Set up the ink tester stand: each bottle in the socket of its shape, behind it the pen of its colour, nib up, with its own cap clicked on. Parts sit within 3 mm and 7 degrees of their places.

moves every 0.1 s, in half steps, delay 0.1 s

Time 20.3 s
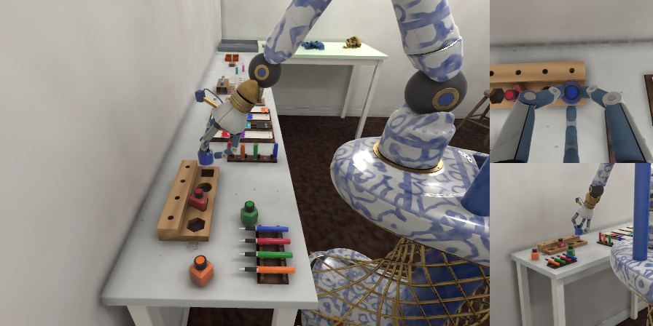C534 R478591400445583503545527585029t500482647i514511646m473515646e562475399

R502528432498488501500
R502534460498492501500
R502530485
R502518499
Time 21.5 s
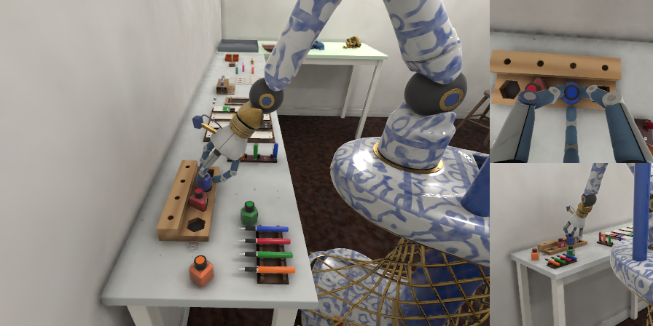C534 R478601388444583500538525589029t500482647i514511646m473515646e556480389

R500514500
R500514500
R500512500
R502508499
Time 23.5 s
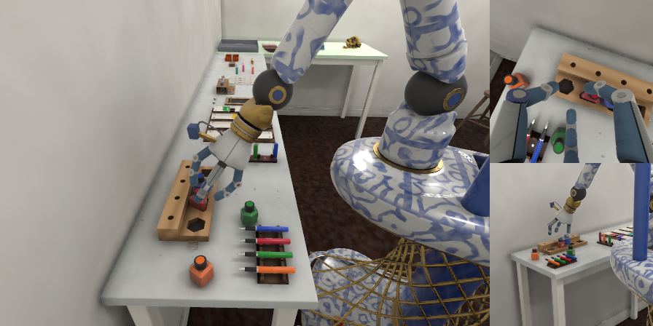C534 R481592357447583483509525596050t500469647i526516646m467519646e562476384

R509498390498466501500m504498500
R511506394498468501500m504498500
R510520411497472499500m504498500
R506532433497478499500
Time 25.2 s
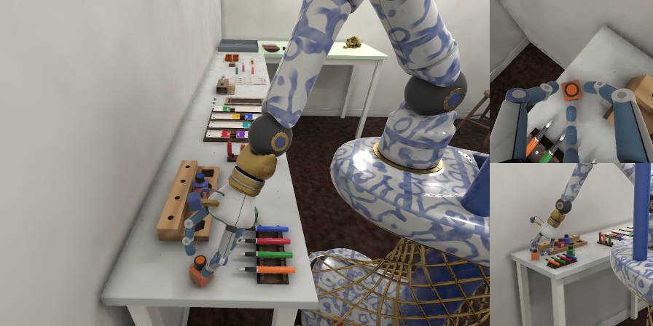C534 R485605327457583466478527594046t500469647i526516646m473516646e549487378

hold
hold
Rt500514500i492495501
hold
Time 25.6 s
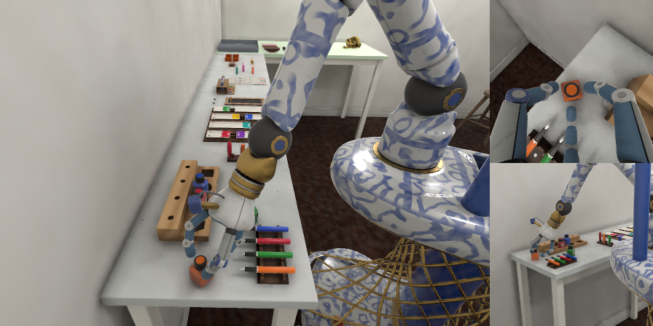C534 R485606327457583466478527594046t500469647i526516646m473516646e549487378

Ri491495500
Ri493496499
Rt500504499i493496499
Rt500505498i490493498
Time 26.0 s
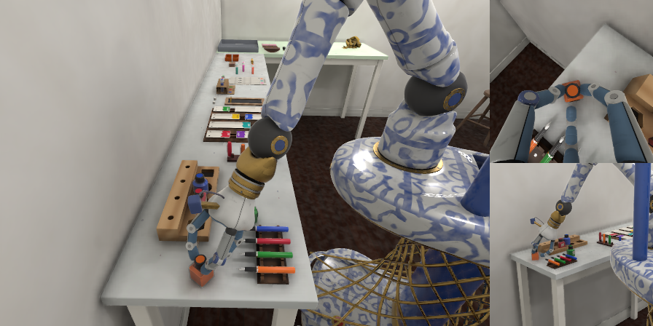C534 R485606327457583466478527594032t500481647i519512647m473516646e549487378

Rt500506497i490492497
Rt500507496i489490495
Rt500508496i487489493
Rt500509496i487488492
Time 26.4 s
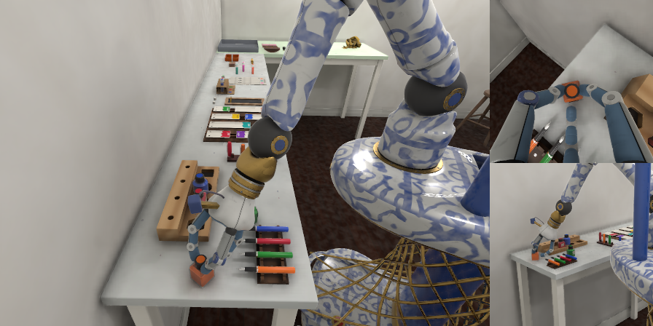C534 R485606327457583466478527594030t500482647i517511648m473516646e549487378

hold
hold
R500482500
R499460503
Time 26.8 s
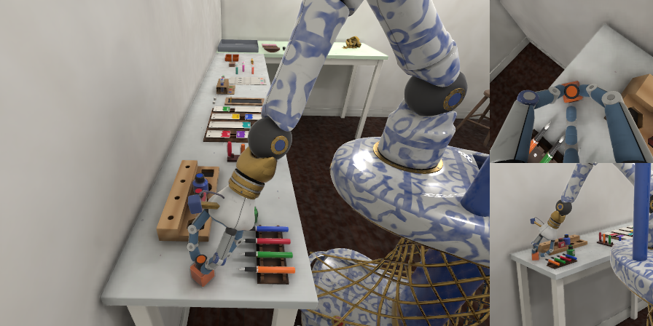C534 R485606327457583466478527594030t500482647i516510648m473516646e549487378

R498430513499504498500
R498416528499512498500
R497424556500524500500
R494446582501532502500
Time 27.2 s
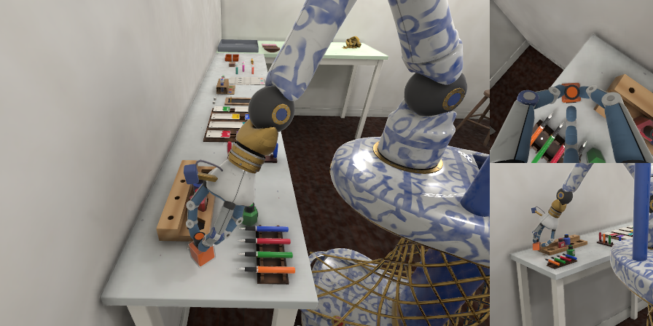C534 R485592331455584468484527595029t500482647i513512647m473516646e557480380

R492472601500538500500
R491490610500540500500
R491498612500542500500
R491500612500542500500
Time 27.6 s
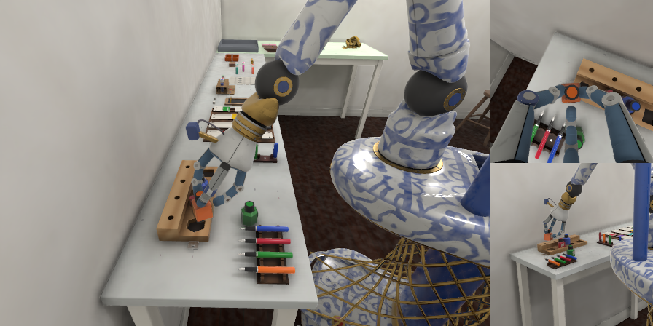C534 R483586352448583481509528596029t500481647i513512647m473516646e566474382

R491500610503540501500
R491500612502540499500
R491500610502540499500
R491502610502540499500
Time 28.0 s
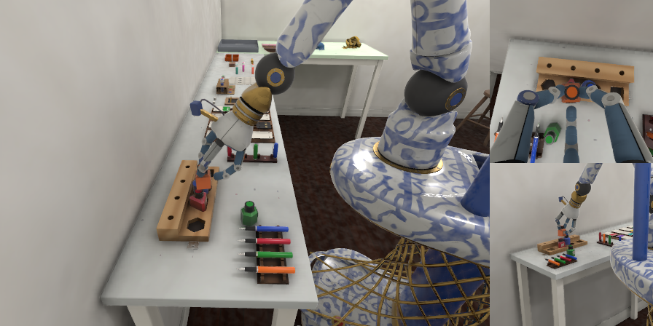C534 R481586375445583496536529589029t500481647i513512647m473516646e568473383

R493508609503540501500
R491518605501538502500
R494536586500524500500
R496552560502510499500e453524530
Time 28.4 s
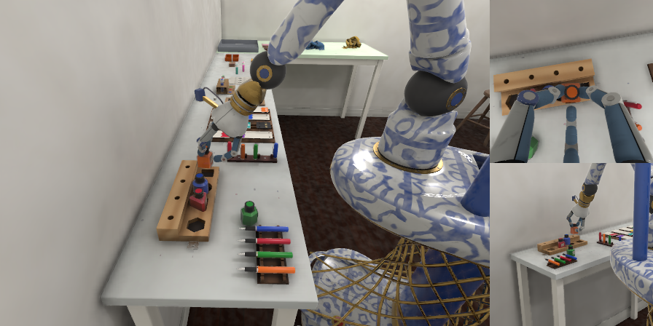C534 R479589397445583510558529576029t500481647i513512647m473516646e565474382

R498550532e460524519
R501538510e471520507
R502518499
hold
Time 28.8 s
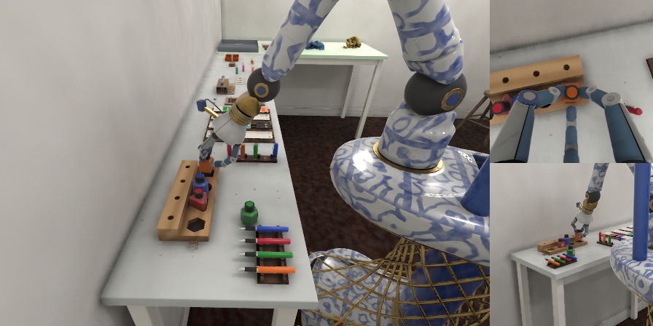C534 R479598403446583513560528575029t500481647i513512647m473516646e557479387

R500500500
hold
hold
R500500500504490501500
R499502503509480501500
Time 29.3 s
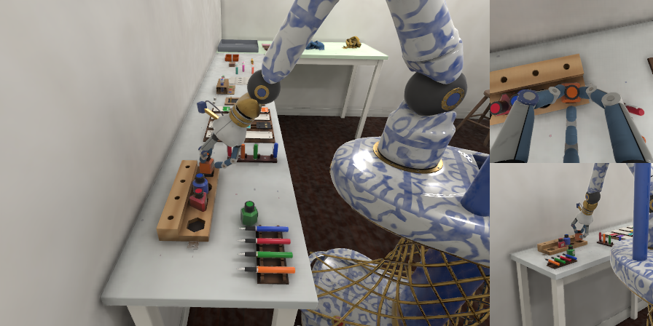C534 R479599403446583513560528575029t500481647i513512647m473516646e557479387

R499506504511476501500
R499506504511476501500
R501508502506484500500
R500510500
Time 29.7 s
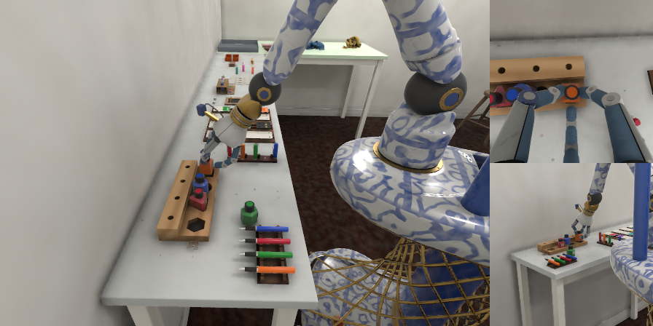C534 R478600404444582510548522585029t500481647i513512647m473516646e556480390

R502512499
R502512499
R502514499
R500514500
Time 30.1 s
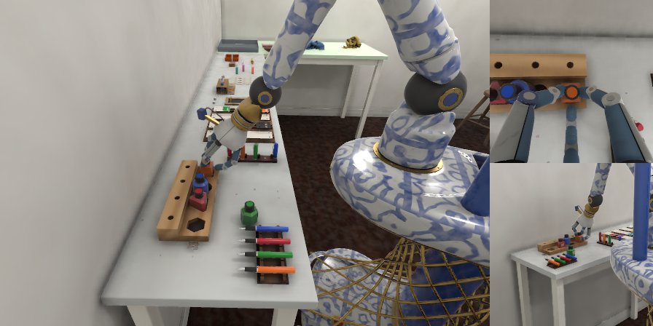C534 R478602404444582509545521587029t500481647i513512647m473516646e554481392

hold
hold
hold
R500502500t500501500i502498500
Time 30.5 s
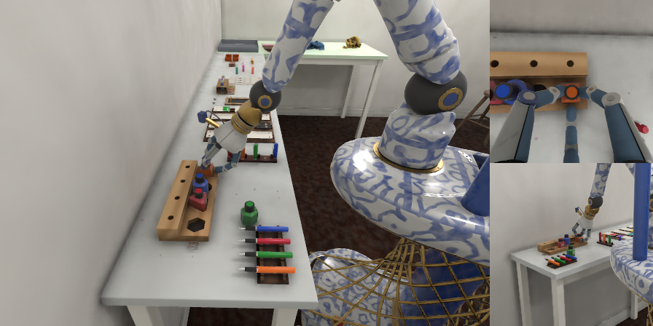C534 R478604404443582509545521587029t500481647i513512647m473516646e553482392

R500500500i501499500
R500486500t500499500i501500500
R501468497500498500500m499501500
R514452483500490500500t500498499i501500499m498501500
R527446466499480498500t500498499i502501499m497502500
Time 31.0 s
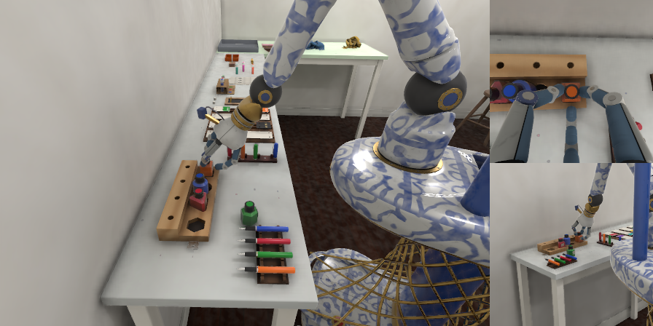C534 R479600404443582509544521587032t500479647i515513647m473516646e555480392

R540456448497472499500t500493500i506503500m494503500
R547472437496468499500t500490500i511504500m494503500
R553484429495464497500t500492500i510503500m496502500
R554492426495462497500i507501500m500501500
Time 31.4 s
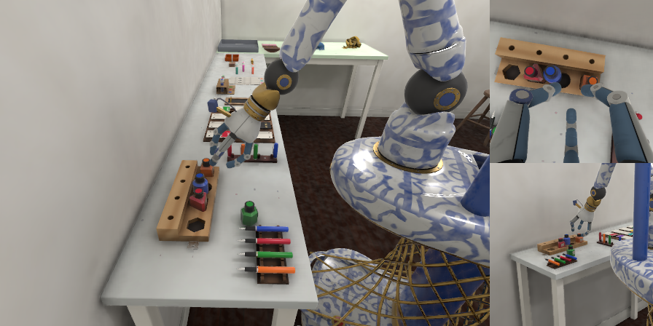C534 R487592392443582496526522594046t500471647i522515647m467519646e566473396

R554496424495464497500t500499500m502499500
R554498424495464497500m503498500
R554500424495462497500m504497500
R553508429495464497500m504497500
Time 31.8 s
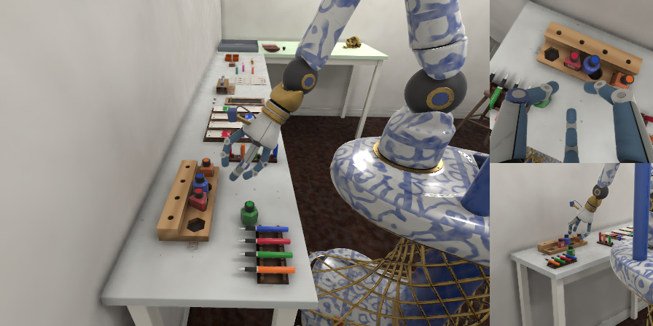C534 R499592377448583480502524597049t500469647i526516647m468518646e572470401

R544522440495470497500m504498500
R534534454495474497500
R517536474e463518501
R506530492
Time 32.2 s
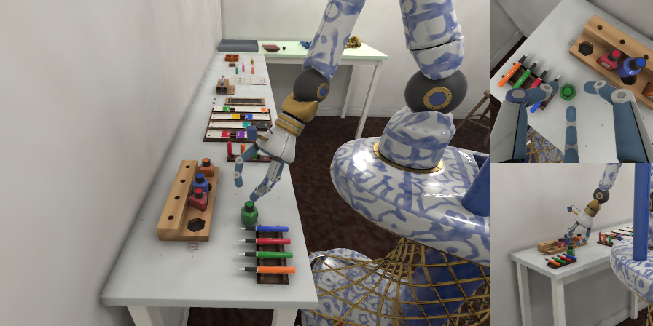C534 R508596365455583468482526595046t500469647i526516647m473516646e569472405

R503518497500498500500
R501508502
hold
hold
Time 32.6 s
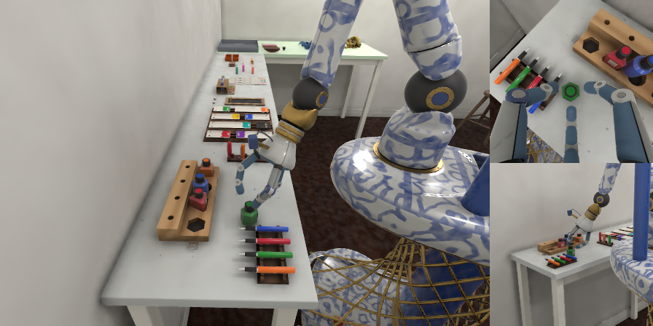C534 R508600365455583468481526595046t500469647i526516647m473516646e565474403

R502516499499500498500
R502530499
R500532500
R503524501502500499500
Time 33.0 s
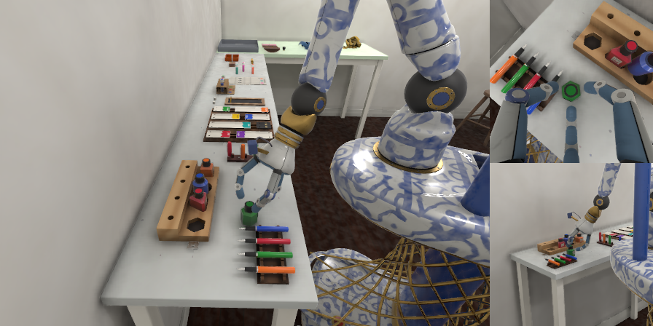C534 R508604365456584467481527594046t500469647i526516647m473516646e562476403

R503514501
hold
hold
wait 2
Rt500511500i492495500
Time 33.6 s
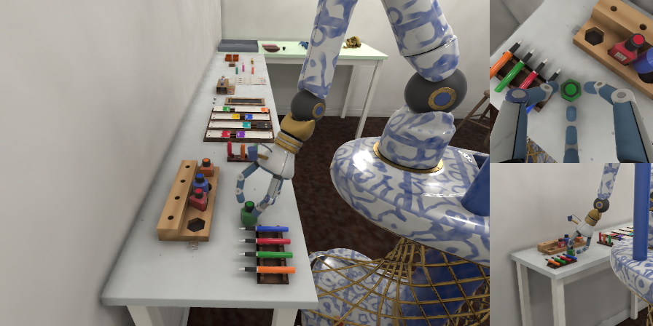C534 R508606365456584468481526595046t500469647i526516647m473516646e559478402

Rt500514500i492495501
Ri491494500
Ri493496499
Rt500505499i495497499
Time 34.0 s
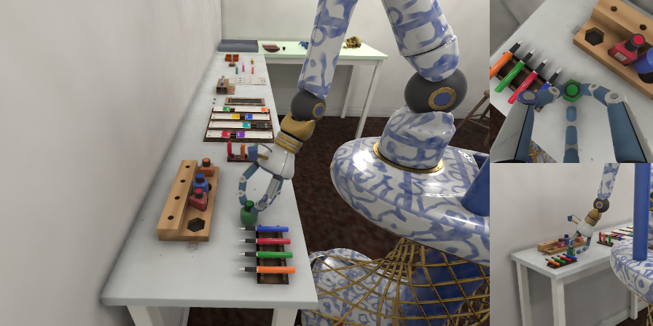C534 R508606365456584468481526595032t500481647i519511647m473516646e559478402

Rt500506498i492494498
Rt500507498i490492497
Ri489490496
Rt500507497i488489494
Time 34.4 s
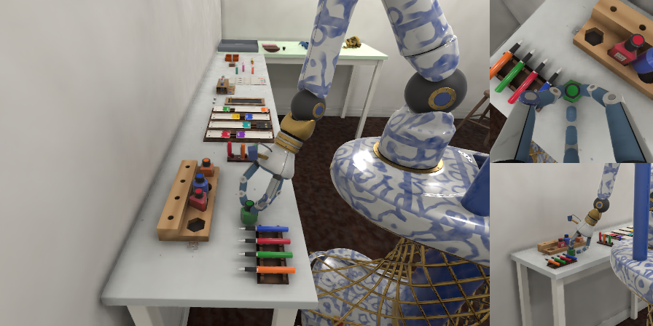C534 R508606365456584468481526595030t500482647i517511648m473516646e559478402

Rt500507496i487487492
Ri488486492
hold
R499498498
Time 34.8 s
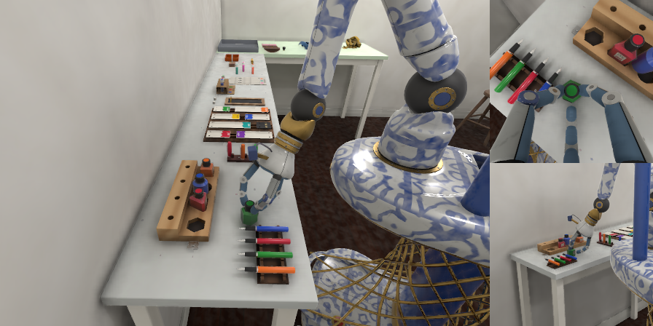C534 R508606365456584468481526595030t500481647i516510648m473516646e559478402

R497482499
R491462497500502500500
R463452491498508501500
R432454484500516500500
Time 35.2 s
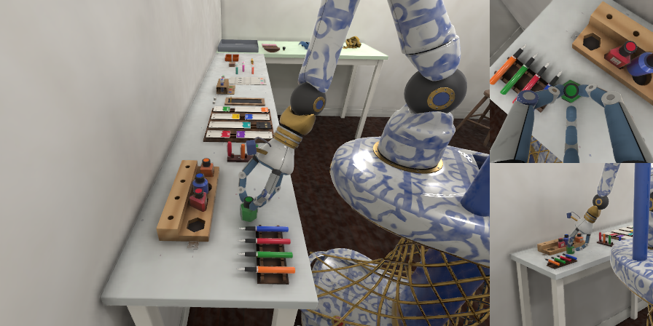C534 R507601364456584469482526595030t500481647i516510647m473516646e562476403

R405466478500522500500
R397478472501524502500
R402492474501522502500
R416504478501520504500
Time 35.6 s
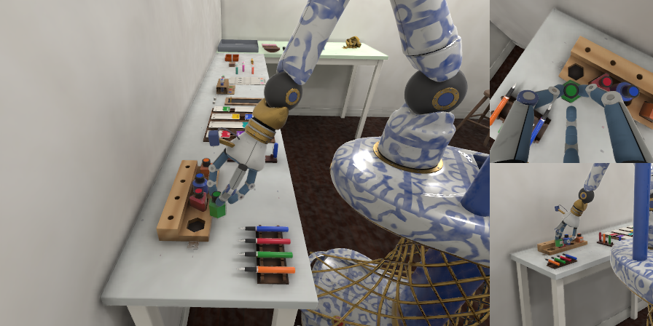C534 R488595360451584475497527596030t500481647i515510647m473516646e561476396

R444514488
R473520494501506502500
R492514500
hold
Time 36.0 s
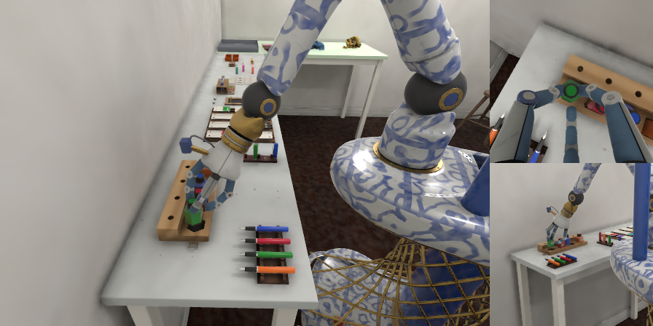C534 R477598357449583479504526596030t500481647i515510647m473516646e555480388

hold
hold
hold
R502506499503496501500
R504512499503492501500
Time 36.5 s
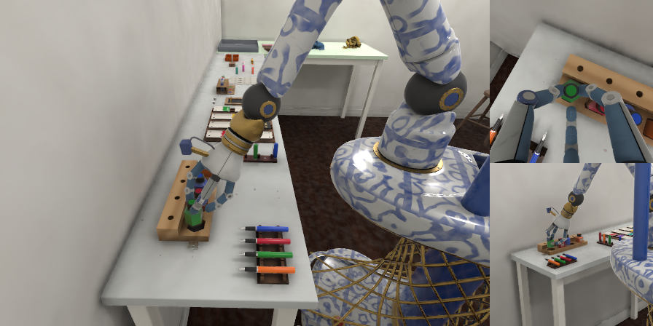C534 R477598357449583479504526596030t500481647i515510647m473516646e554481387

R504516499
R503514501
R500512500
R500512500
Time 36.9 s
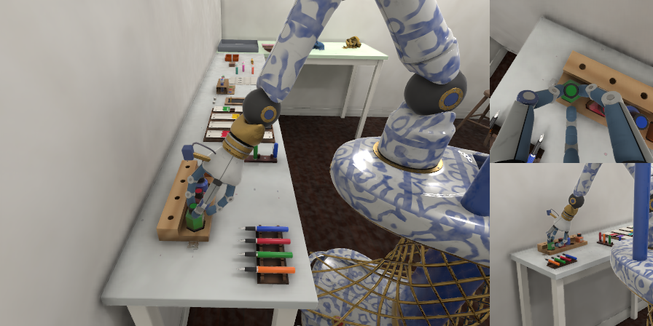C534 R478601357449583478500525597030t500481647i515510647m473516646e552482387

R500514500
R502514499
R500508500
hold
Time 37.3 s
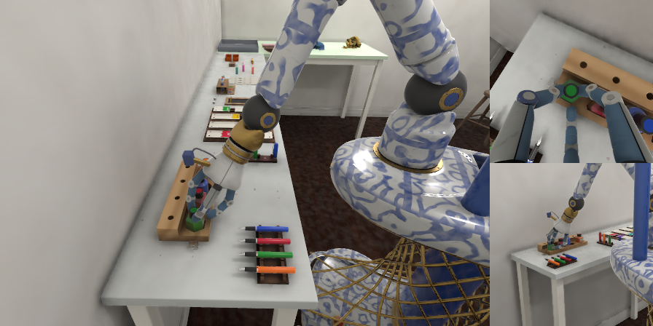C534 R478604357449583478500525597030t500481647i515509647m473516646e550484387

hold
Rt500502500i500499500
Rt500501500i500499500
Rt500499500i501500500
Rm499501500
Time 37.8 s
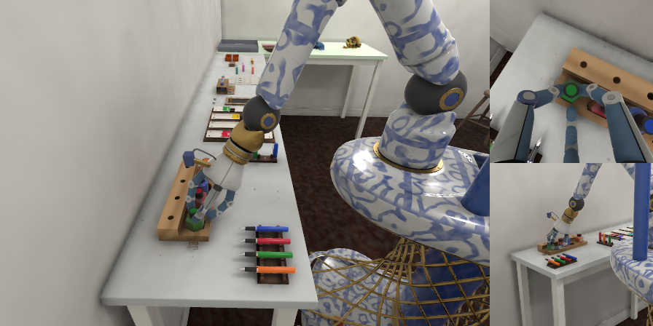C534 R478604357449583478500525597032t500480648i517510648m473516646e550484387

Rt500498499i501500499m498501500
R500498500t500498500i502501500m497502500
R500486500t500493500i506503500m494503500
R501470502t500490499i511506499m494503500
R501458510500510500500t500493499i508504499m496502500
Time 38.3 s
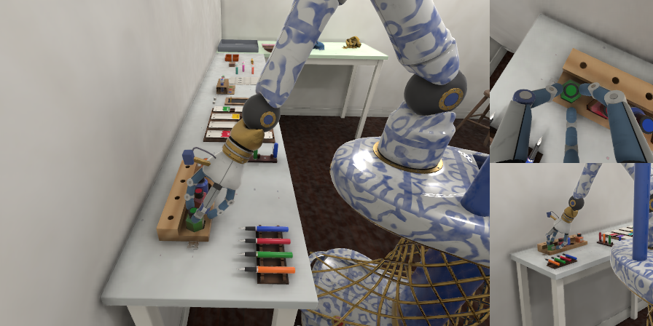C534 R478603357449583478500525597041t500474647i520512647m469518646e551484387

R500456519500520500500m499500500
R500466527500528500500m502499500
R498476532498532501500m504498500
R499482536498536501500m505498500
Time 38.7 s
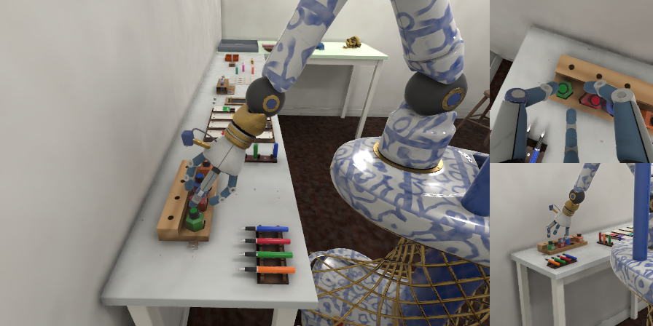C534 R478595361446583486515526595050t500469646i527515647m467519647e558479384

R499486538500536500500m505498500
R500488540500536500500m504498500
R498490540500536500500
R498494540498536501500
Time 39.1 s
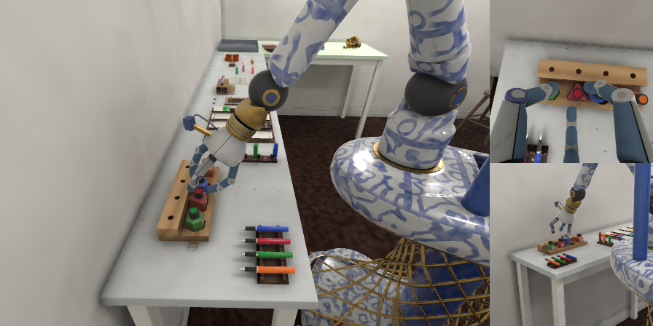C534 R477592369444583498538528588046t500469646i527515647m473516646e563477375

R498496540498534501500
R499500542500532500500
R498506540500530500500
R500516525500518500500
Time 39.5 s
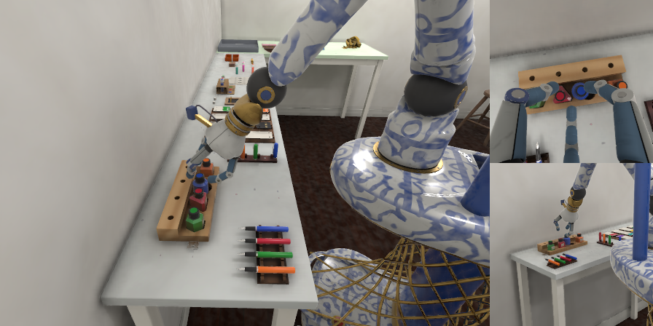C534 R477591378445583510558529576046t500469646i527515647m473516646e565478367

R500520513
R502516506
R501506502
hold
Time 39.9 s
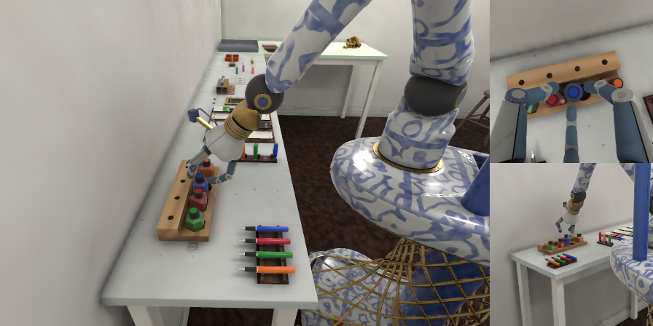C534 R477594381446583513562529573046t500469646i527515647m473516646e563481365

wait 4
R501498502
hold
hold
R500500500
R500502500500502500500
R503516501502502499500
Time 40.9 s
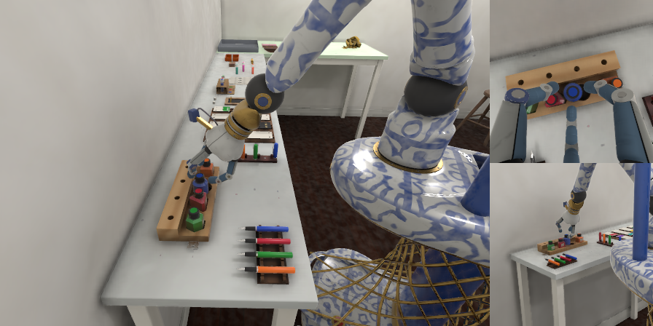C534 R477594381446583513562529573046t500469646i527515647m473516646e563481365

R505530503503502497500
R505534503
R503526501
R502514499
